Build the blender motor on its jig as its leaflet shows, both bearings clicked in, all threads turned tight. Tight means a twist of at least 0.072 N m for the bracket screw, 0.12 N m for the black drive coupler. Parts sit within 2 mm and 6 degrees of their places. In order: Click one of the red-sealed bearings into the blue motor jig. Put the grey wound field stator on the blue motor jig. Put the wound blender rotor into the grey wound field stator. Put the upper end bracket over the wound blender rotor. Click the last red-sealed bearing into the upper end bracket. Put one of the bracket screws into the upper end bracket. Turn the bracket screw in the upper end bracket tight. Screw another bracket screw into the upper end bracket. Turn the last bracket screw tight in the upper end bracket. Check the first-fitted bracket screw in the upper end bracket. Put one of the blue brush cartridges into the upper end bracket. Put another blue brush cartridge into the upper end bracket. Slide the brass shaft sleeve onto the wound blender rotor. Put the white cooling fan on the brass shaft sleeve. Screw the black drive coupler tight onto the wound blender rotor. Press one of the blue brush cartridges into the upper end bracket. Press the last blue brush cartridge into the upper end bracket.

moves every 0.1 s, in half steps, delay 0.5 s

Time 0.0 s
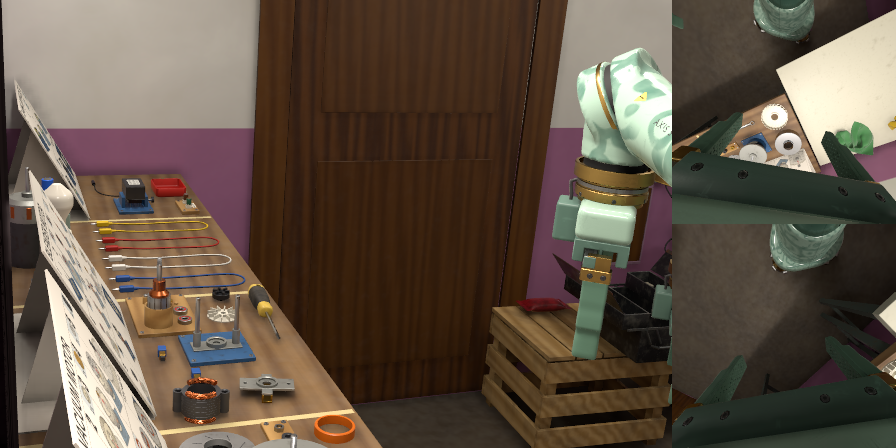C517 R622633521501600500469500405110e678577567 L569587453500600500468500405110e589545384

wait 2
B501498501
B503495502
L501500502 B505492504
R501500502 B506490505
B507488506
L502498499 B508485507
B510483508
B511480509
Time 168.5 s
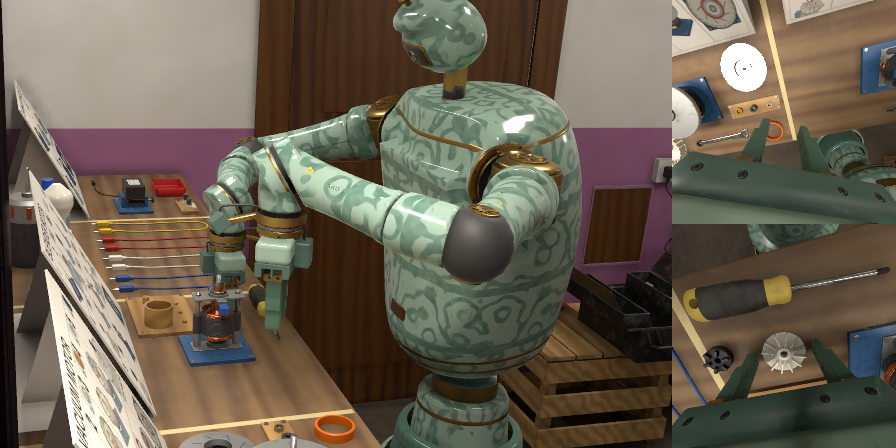C517 R463673646500600500535500406075e467615718 L490633553500600500511500599039e551587513

R503496499
R501472496
R502444490500502500500
R501418475500504500500
R503402458500506500500
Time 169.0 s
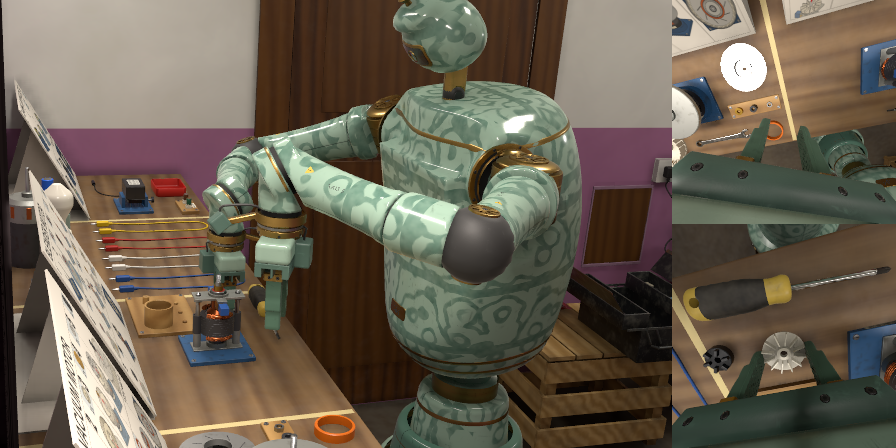C517 R463673646500600500535500406056e467615718 L490633553500600500511500599039e551587513

R504396446500508500500
R506398440501510498500e481428433
R506408429501510498500e487434427
R505422419500512500500e494440414
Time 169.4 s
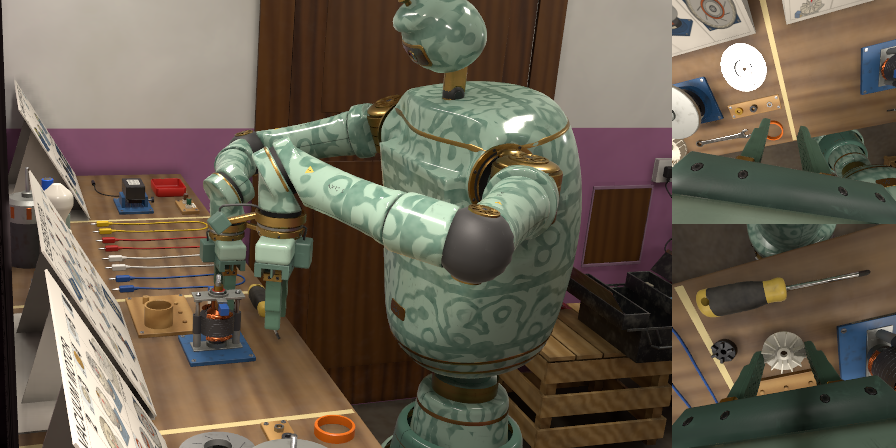C517 R463660642500600500533500405056e464609716 L490633553500600500511500599039e551587513

R505448408500514500500e503458407
R506476406500514500500e510480405
R503500424497510501500
R501512451497508501500
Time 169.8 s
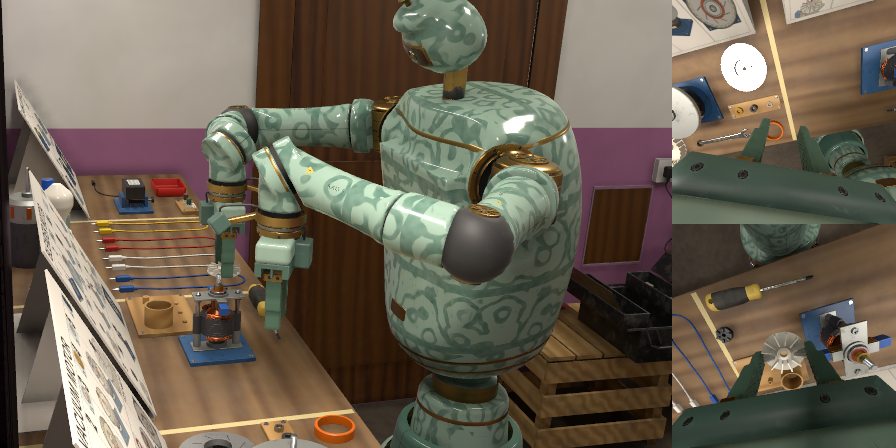C517 R463642631500600500527500404056e460594702 L490633553500600500511500599039e550587513

R502512477
hold
hold
hold
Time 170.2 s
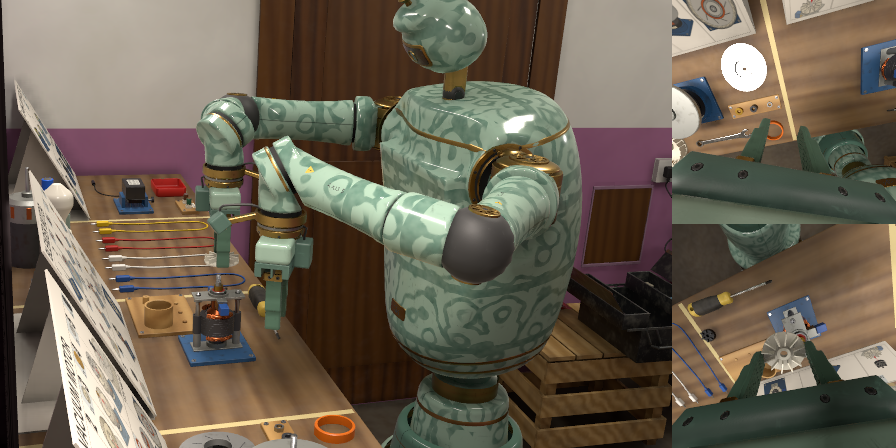C517 R464636612500600501518501402056e461588684 L490633553500600500511500599039e551587513

R499500502
R497504501
R497508501
R497510501499498502500
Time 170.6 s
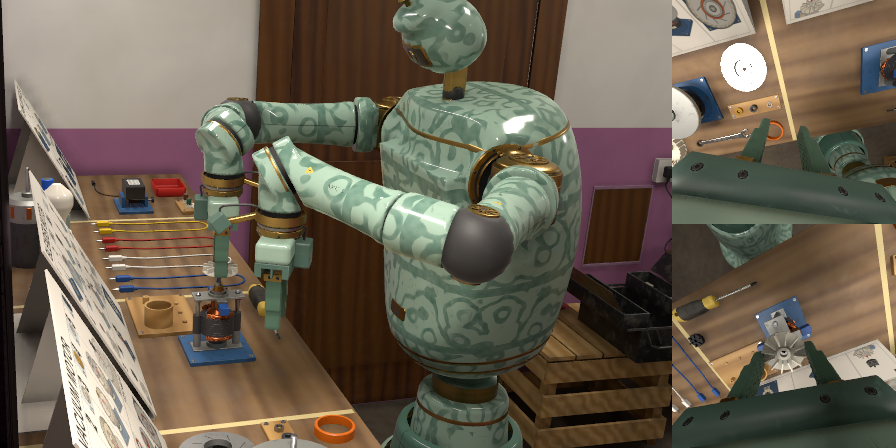C517 R464637609500600500516500401056e462589681 L490633553500600500511500599039e551587513

R499510502
R502508501
R502508501
R500510500
R500510500
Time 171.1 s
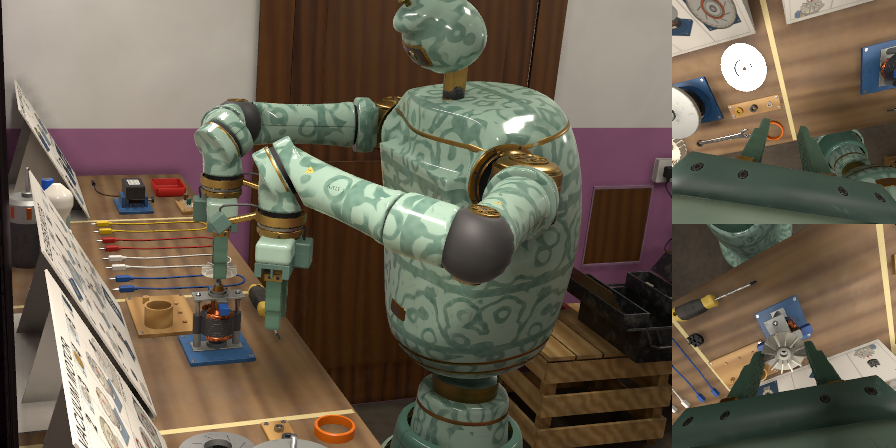C517 R463639609500600500516500401056e462590681 L490633553500600500511500599039e551587513

R502510501
R502510501
R502510501
R500510500
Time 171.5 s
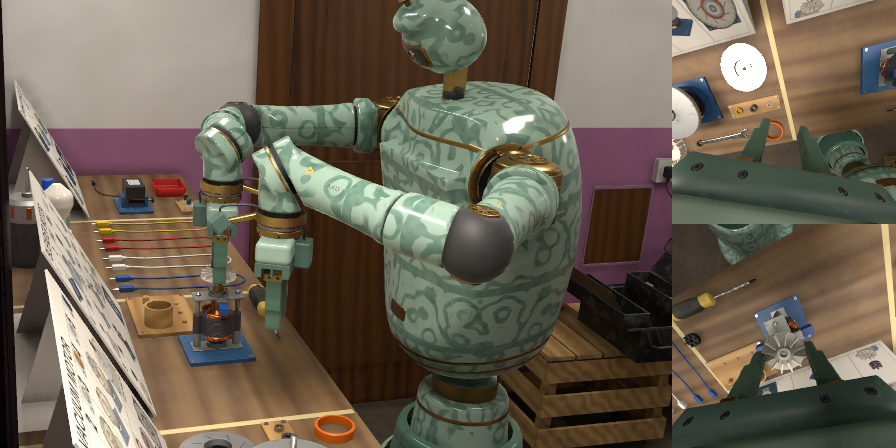C517 R463641610499600500517500401056e462591682 L490633553500600500511500599039e551587513

R500510500
R502498501
hold
R500500500
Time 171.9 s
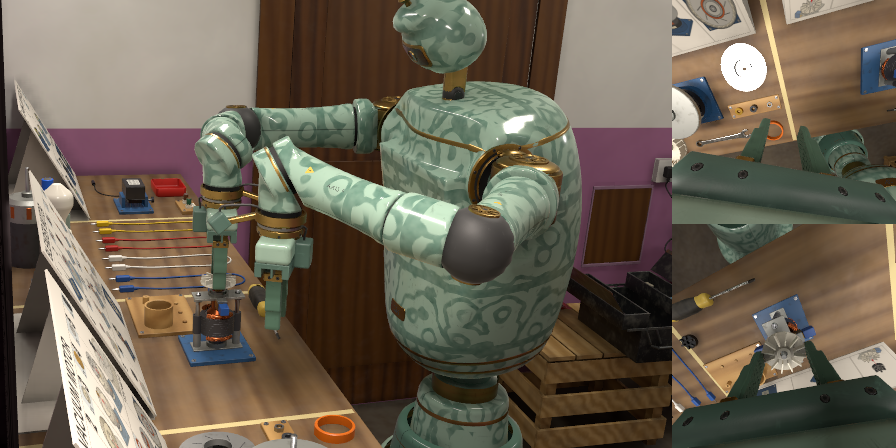C517 R463643609500600500517500401056e462593682 L490633553500600500511500599039e551587513

hold
hold
hold
R501498503501500498514
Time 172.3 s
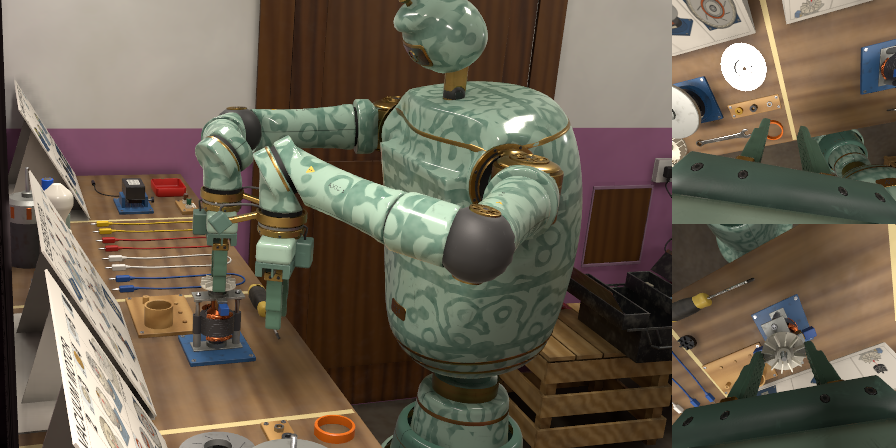C517 R464644609499600500517500401056e462593682 L490633553500600500511500599039e551587513

R501494503
R500470506
R499450515500496500494
R497456552500482500500
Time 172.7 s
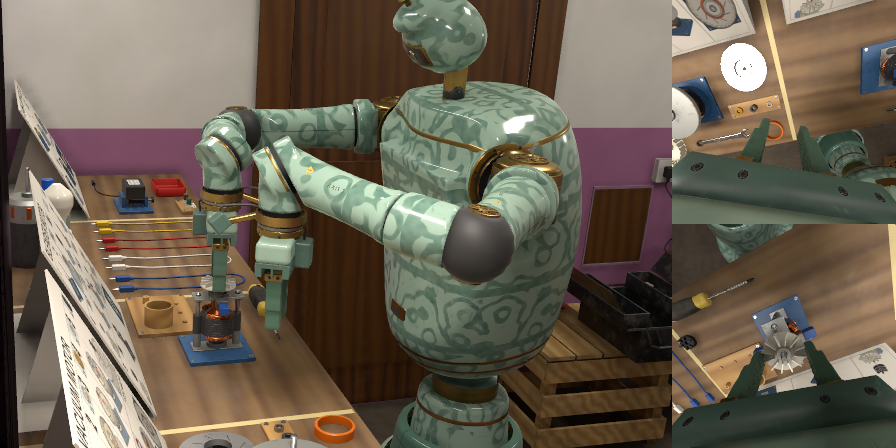C517 R463644609499600500517500401056e462593682 L490633553500600500511500599039e551587513

R494480590500468500495
R489510607500462500500e491528603
R488536609500462500497e499550604
R491556603503464499500e508560602
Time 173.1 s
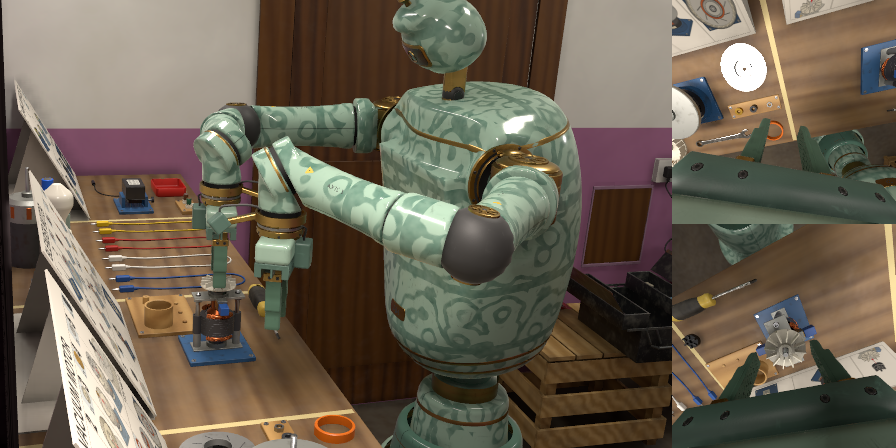C517 R463637612500600500519500402064e461589683 L490633553500600500511500599039e551587513

R492568600503464499497
R492572600503466499500
R493572598502466501497
R491570595502468501500
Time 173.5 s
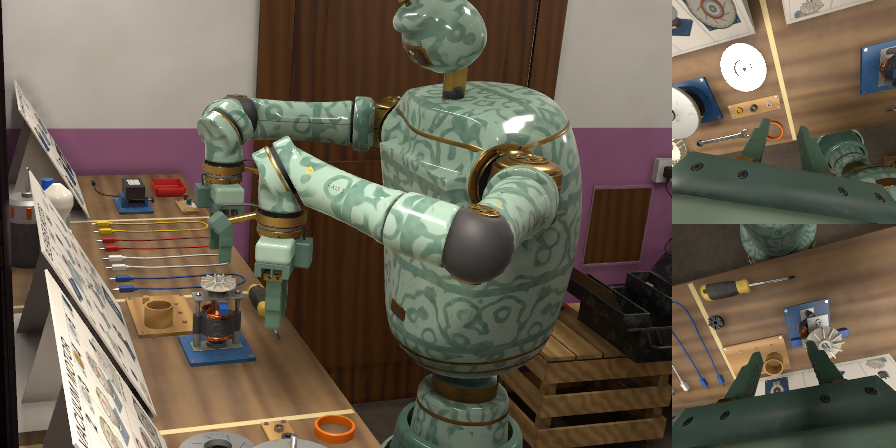C517 R461639631500600499541499409057e460593703 L490633553500600500511500599039e551587513

R492564589502470501500
R494550571500476500500
R497536548500482500500
R499518525
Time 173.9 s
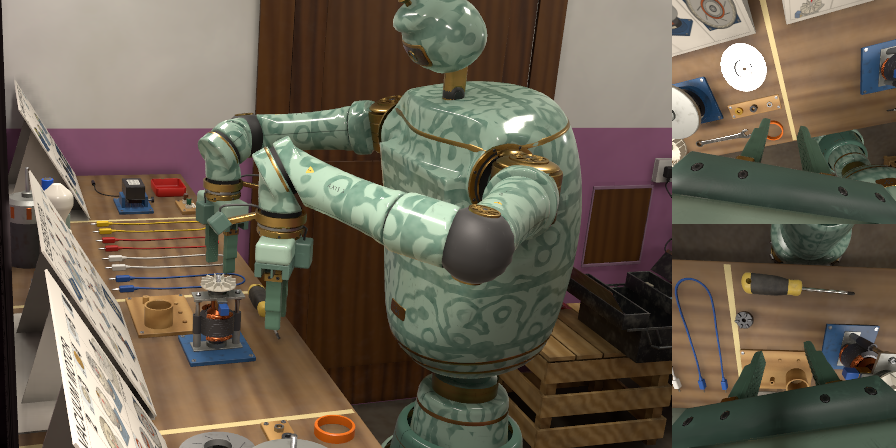C517 R460653651500600500563500422051e465605723 L490633553500600500511500599039e551587513

hold
hold
R500500500
R500502500 L500502504499500502500
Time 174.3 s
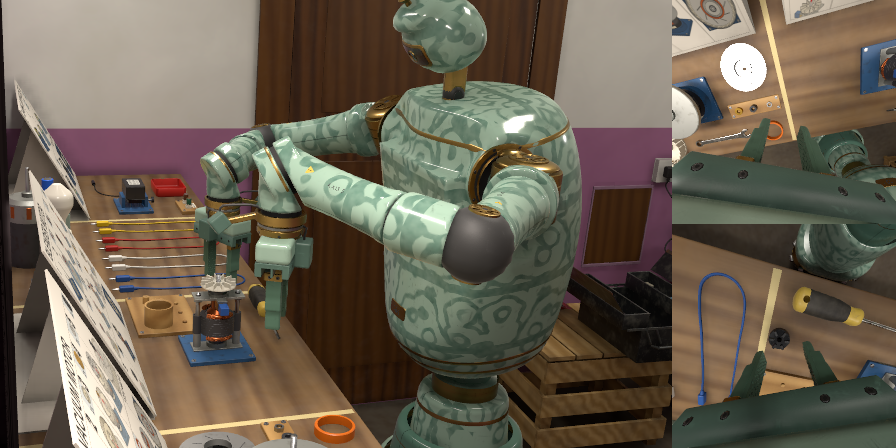C517 R459664666500600500576500435051e473612737 L490633553500600500511500599039e551587513

R501516496 L492514527502500511500
R503530493 L482530553502500524500
R502534494e507528492 L475544576502500535500
R501528498 L472552590503500542497
R502516501 L469554597506500545500
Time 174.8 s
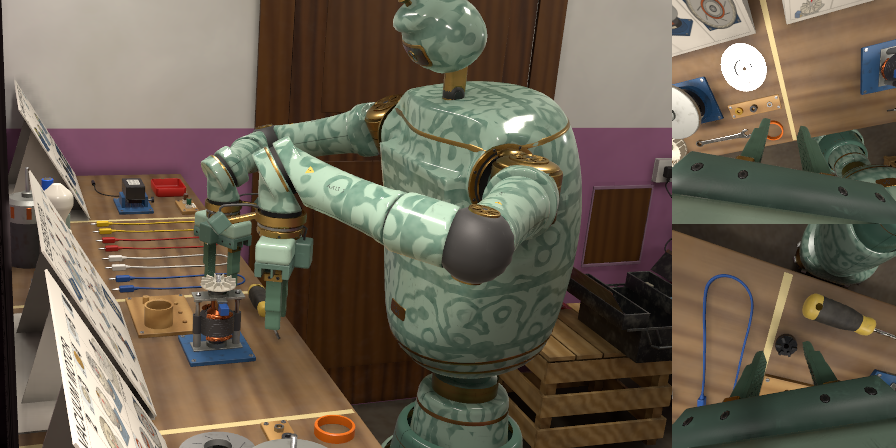C517 R459665667500600500576500435051e474612738 L490633553500600500511500599039e551587513

R502504501499500502472 L469554597506502547500
L475546589505502549500
R500494500500498500500 L484536582505500553500
R503474493500496500500 L491524567508500557500
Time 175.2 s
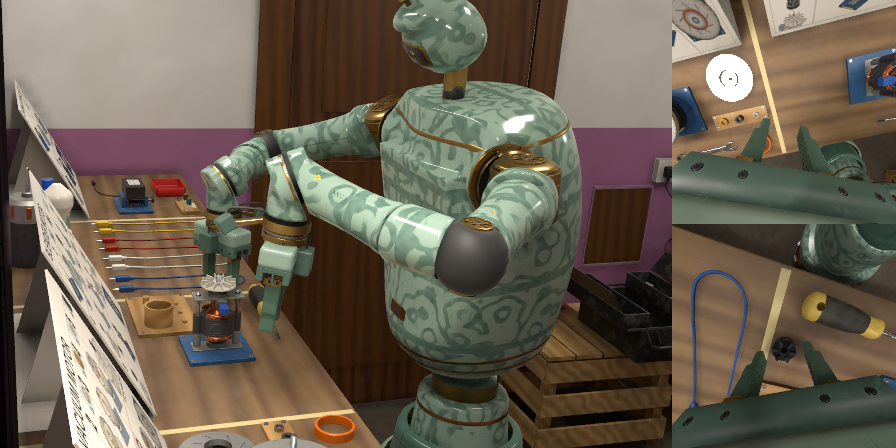C517 R459671666500600500576500435051e475617737 L486640565482598501511501599039e548595515

R503450480500490500500 L499516558508502559500
R507434449502476501500 L502510550506502558500
R508430422502462501500 L502506550506500558500
R510430405500456500500 L498500551506500556500
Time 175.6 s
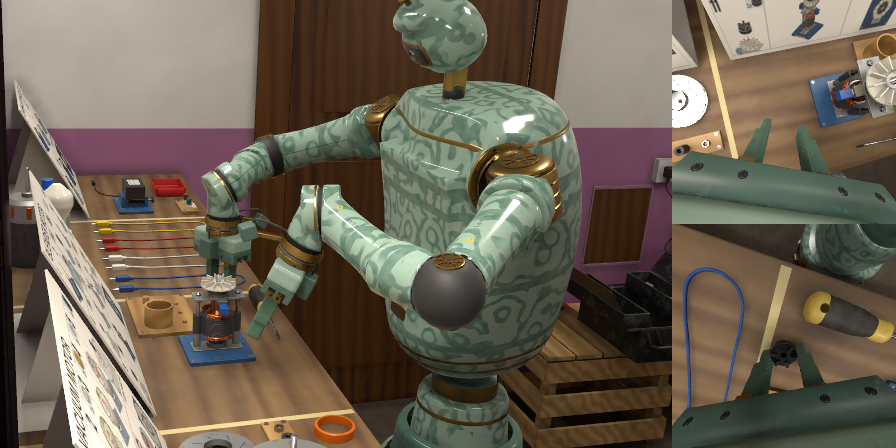C517 R459672666500600500576500436033e475617737 L480651584451587504511501599036e545610519

R511430404500454500500 L496496554506502556500
R510430405500452500500 L492490561506502556500
R509430403500452500500e476466399 L490486567505500555500
R509432403500454500500e485466398 L491484558504500546500
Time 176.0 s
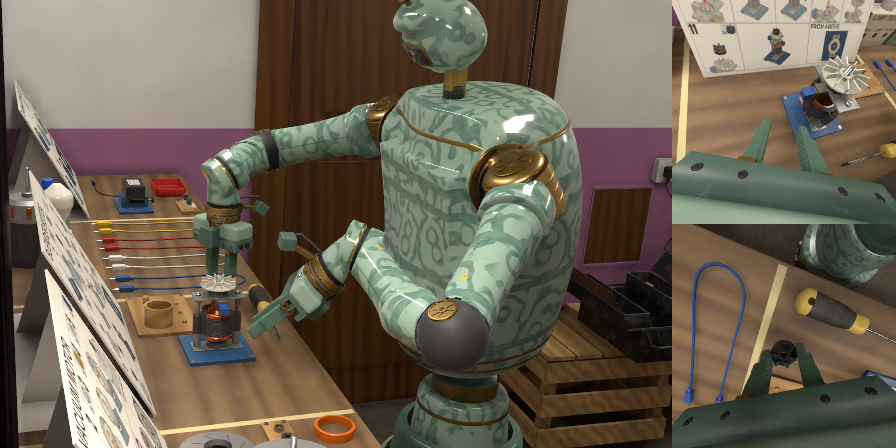C517 R460662659500600500584501446033e469612728 L480654595421561508511501599036e551627524

R512434402500454500500e492466396 L493488542502502533500
R512448400497452501500 L498492523502502518500
R511468404497452501500
R507492426498464499500
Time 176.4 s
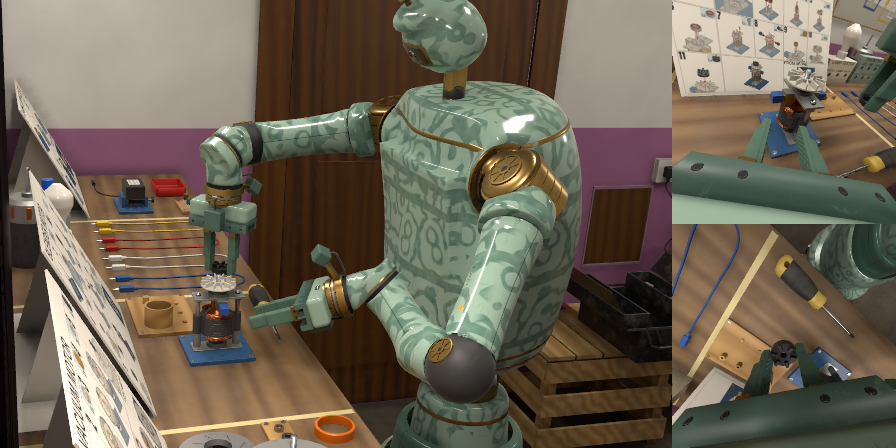C517 R461646636500600501598500481033e461604707 L478653609403521510511500599036e553640534

R505508453500478500500 L500500500
R502512479499490502500
hold
hold
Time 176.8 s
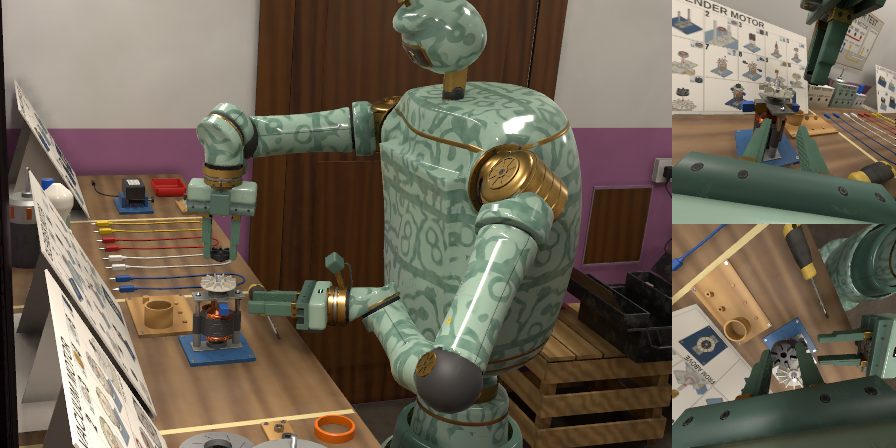C517 R463636618500600501599500511033e461598685 L477651615401506511511500599036e551645538

hold
L497498501
L493498502
L490498503501498503500
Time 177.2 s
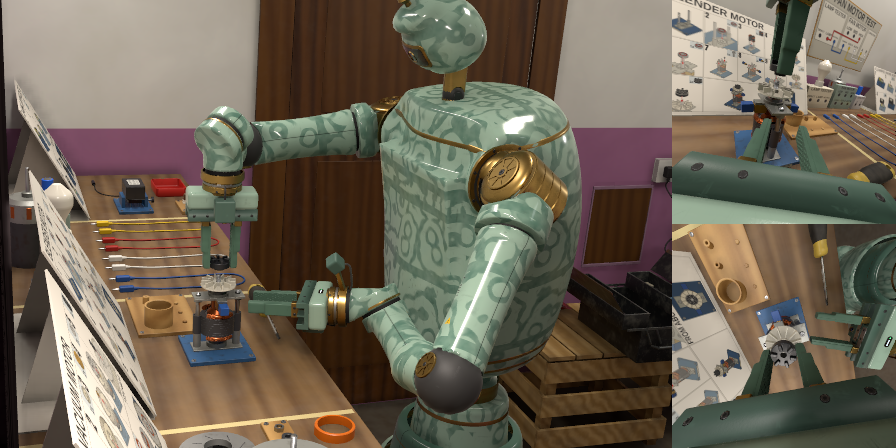C517 R464636609500600501597500526033e463600679 L477651615401506511511500599036e551644538

L490500503
L490500503
L489500502
L489500502
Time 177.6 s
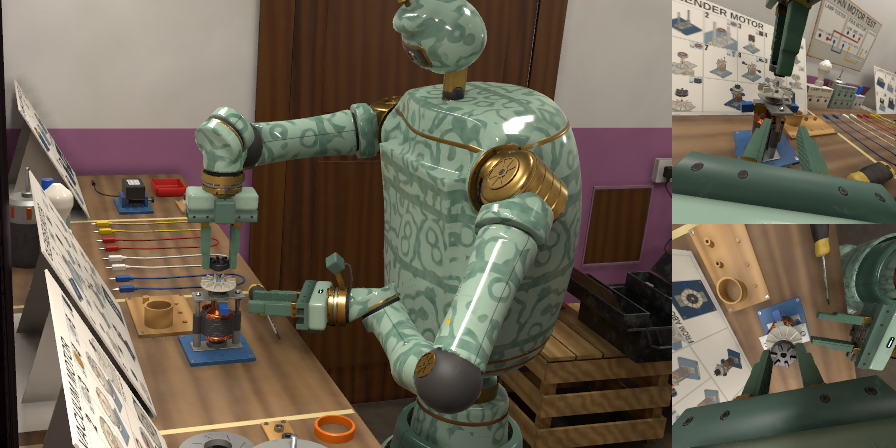C517 R464636609500600500597500526033e463600679 L477651615401506511511500599036e551644539

L491500501
R502500501 L491498501
R502504501498500499500 L491498501
R502510501 L491500501
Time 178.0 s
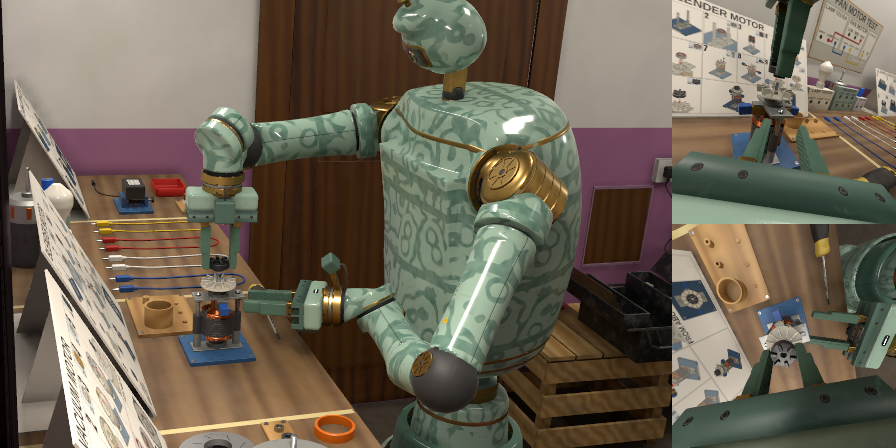C517 R464637609500600500597500526033e463600679 L474651615401505510510500599036e550645540

R502512501 L491500501
R502510501 L491500501
R502510501 L491500501
R500498500 L502498501
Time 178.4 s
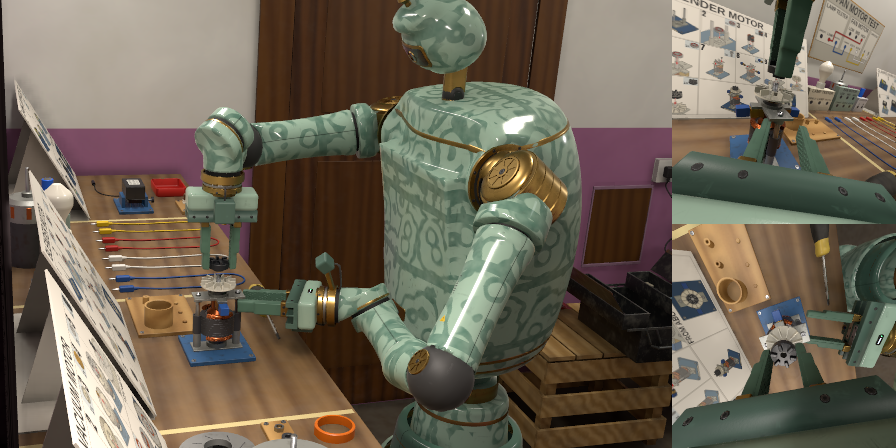C517 R464637609500600500597500526033e463600679 L472651615401505510510500599036e548644540

R500498500 L504498500
hold
hold
hold
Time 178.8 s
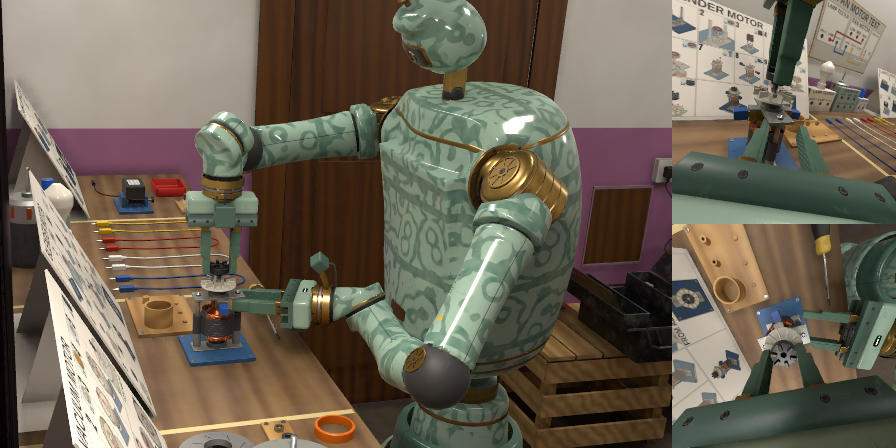C517 R464638609500600499597500525033e463602680 L470651615401505510510500599036e547644541

hold
R502500501
R500500504
R499502508500498500500
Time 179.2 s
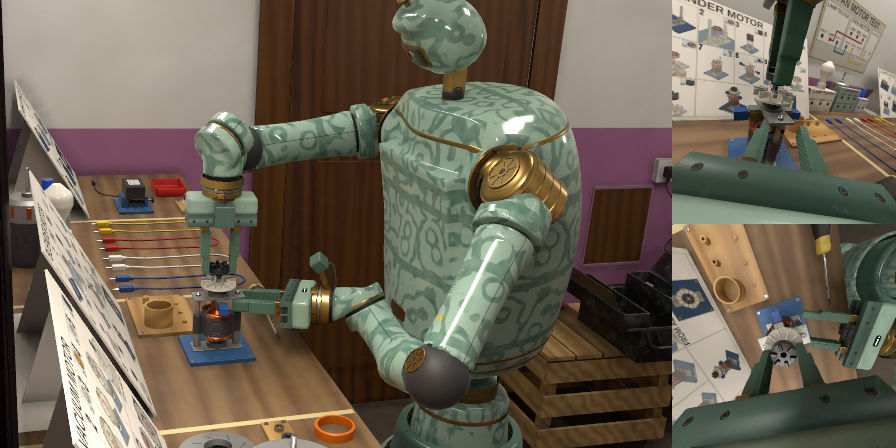C517 R464638609500600500597500525033e463601679 L470651615401505510510500599036e548644541

R501504503
R505504493
R502504494
R497504503
R498502506
R506500500
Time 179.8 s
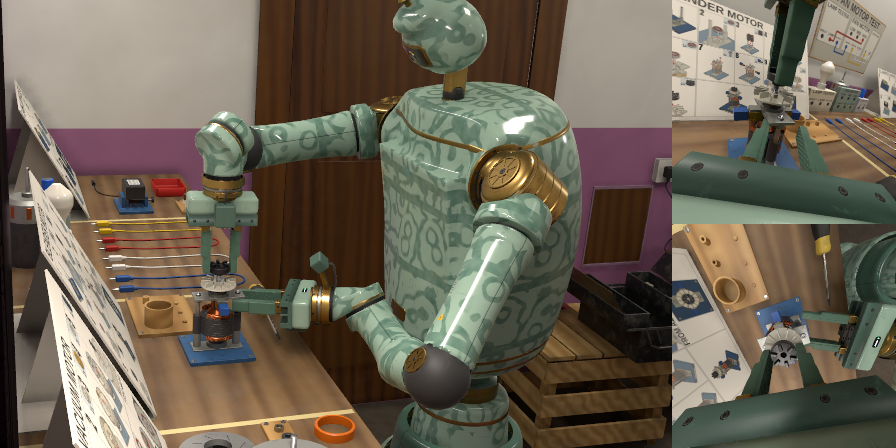C517 R464638610500600499597500526033e463602680 L470651615401505510510500599036e548644541

R503500499
R496502500
R499502504
R507502505
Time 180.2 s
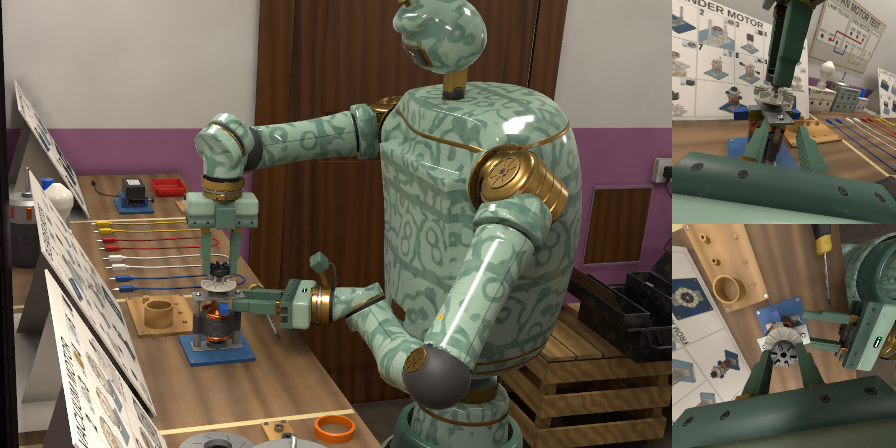C517 R464639609500600499596500526033e463602680 L470651615401505510510500599036e548644541

R504502501
R497504497
R497502501
R503500508
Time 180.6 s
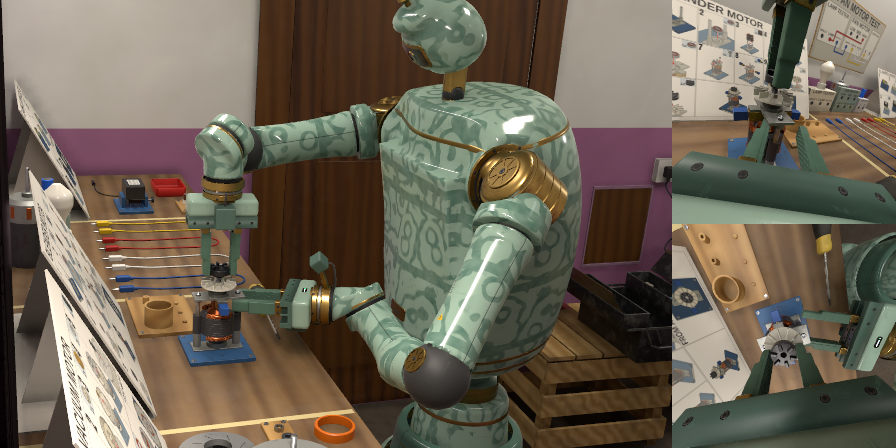C517 R464639609500600500596500527033e463602680 L470651615401505510510500599036e548644541

R503500503
R501502496
R500502500
R498502510
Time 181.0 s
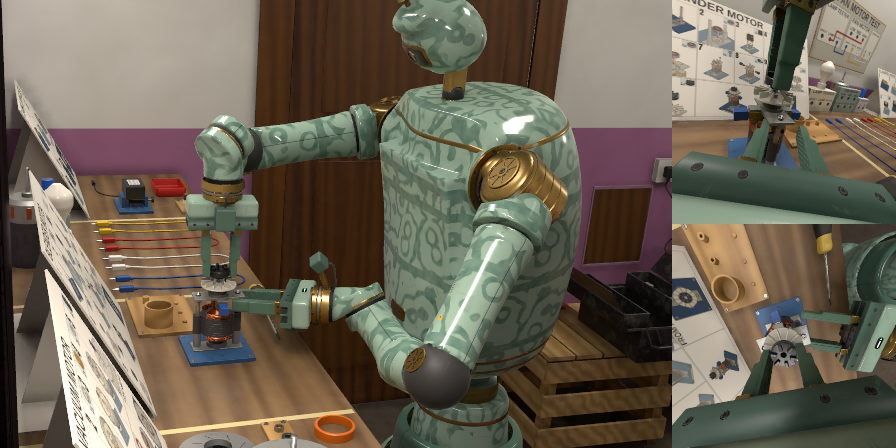C517 R464640609500600500596500526033e463603679 L470651615401505510510500599036e548644541

R500504506
R505504498
R502504501
R495502507
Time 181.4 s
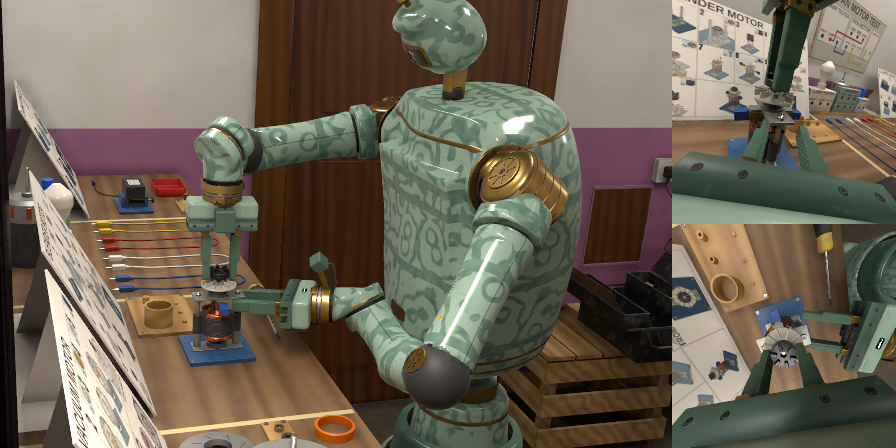C517 R464640609500600500596500526033e463603679 L470651615401505510510500599036e548644541

R498502506
R506504502
hold
R501504503
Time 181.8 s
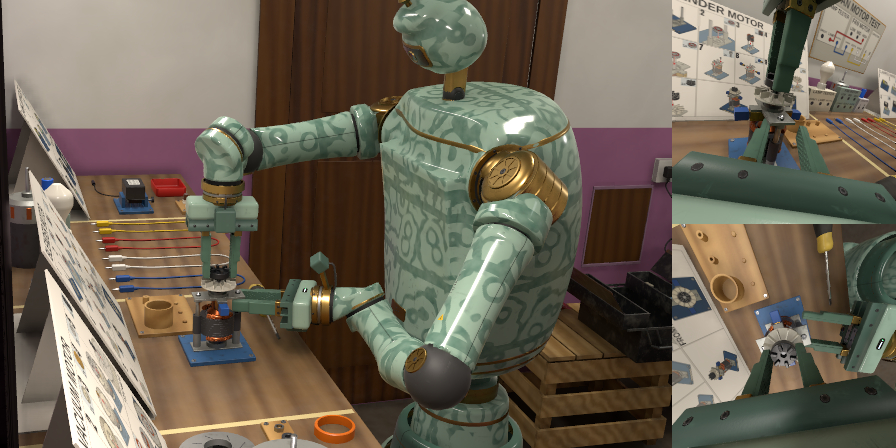C517 R464640609499600500596501526033e463602679 L470651615401505510510500599036e548644541

hold
hold
hold
L499500502
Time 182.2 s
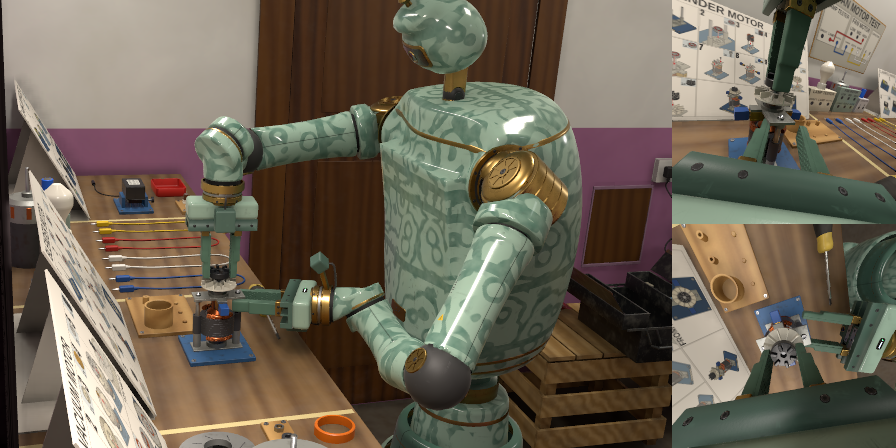C517 R464640609500600499596501526033e463602680 L470651615401505510510500599036e548644541

L495500502
L493500502
L493498502
L493498502
L493498502
L493500502
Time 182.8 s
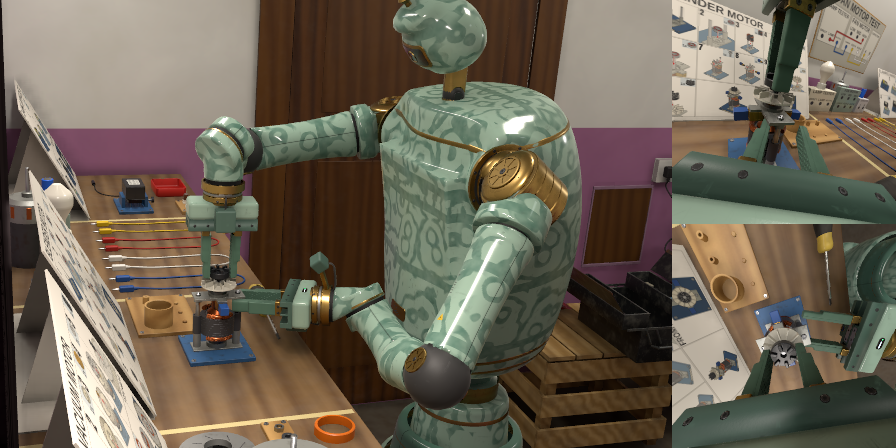C517 R464640609500600499596500526033e463602680 L470651615401505510510500599036e547644541

L493500502
L493500502
hold
L493500502
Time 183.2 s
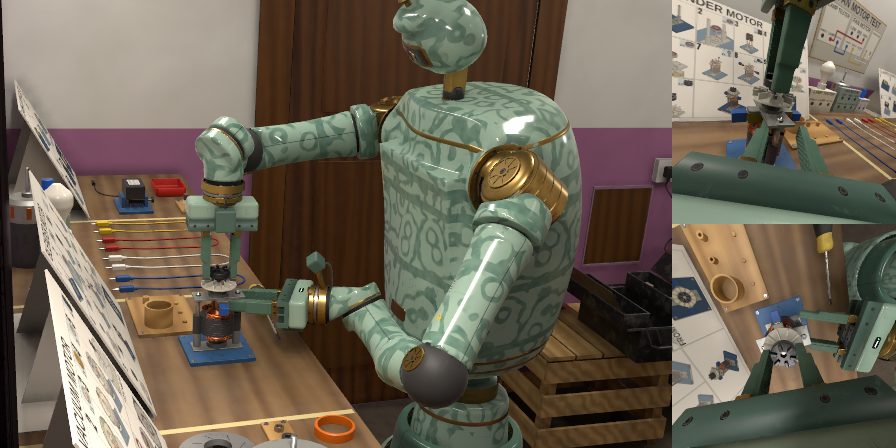C517 R464640609500600499596500526033e463602680 L468651616401505510510500599036e546644541

L491500501
hold
hold
R502502501503548499500
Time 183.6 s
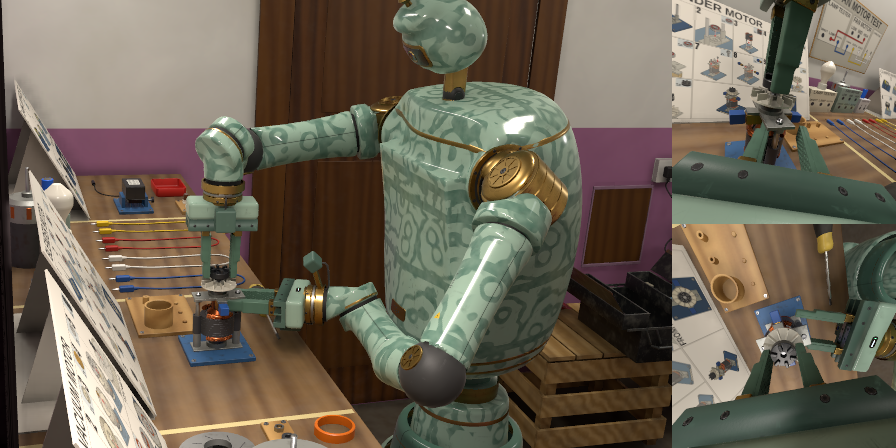C517 R464640609500600499596500526033e463603680 L467651616401505510510500599036e546644542

R500500500503590499510 L491500501
R502500501501572498504e496476499 L489500500
R502500501501530498500
hold
R498500499
R493500502
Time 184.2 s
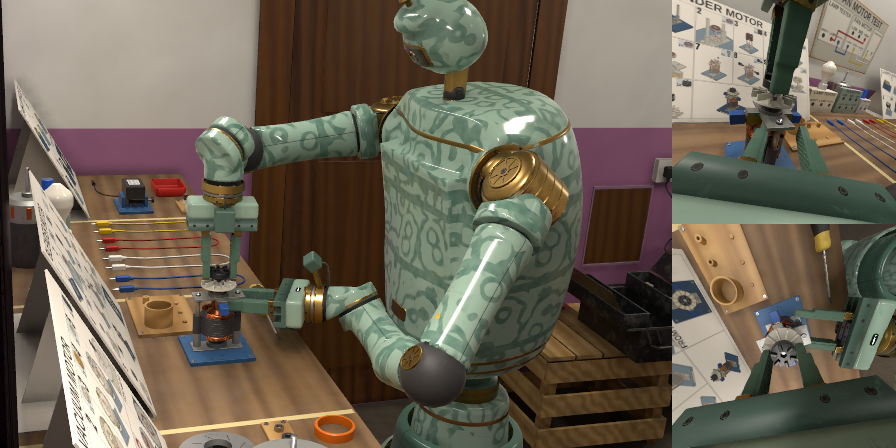C517 R464640609499600500600501505033e463598680 L467651616401505510510500600036e546644542

R489500500
R486500491
R490500481
R502500484
